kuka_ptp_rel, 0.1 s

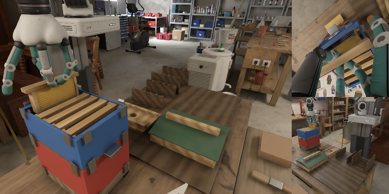R joints 52 39 88 -1 54 -46, 426 -470 299, -1 1 -100, 100 -9 -2, 18, tips 0 -18 147, 89 -29 145, 10 13 146, -10 13 146, -89 -29 145. Torso joints 863. Base. Camera 814 -729 467, -40 79 -47, 89 45 1

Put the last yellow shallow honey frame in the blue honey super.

PTP_REL {A1 0.01, A2 1.03, A3 0.08, A4 -0.01, A5 -1.11, A6 0.00}
GRIP(3.2)
